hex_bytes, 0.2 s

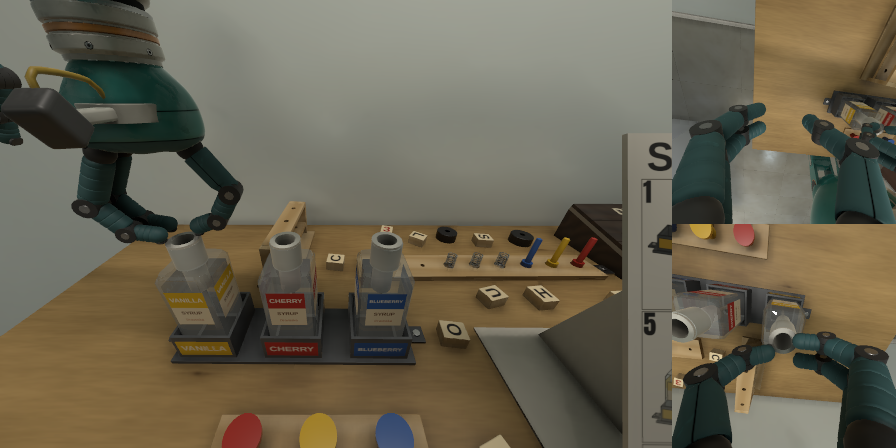R -159 126 198, -1 100 0, -98 -1 -19, 17, tips 0 -18 130, 12 16 130, -12 16 131. L -367 28 242, 0 100 0, 100 0 8, 40, tips 0 29 145, 12 -28 147, -12 -28 146. Base. Head 0 30. Camera 287, 0 50 87, 100 0 0

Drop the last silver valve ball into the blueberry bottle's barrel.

8027F47C08007FF81DDE0800800800800800800800800800800800800800800800AE0800800800800800800800800800800800800800800
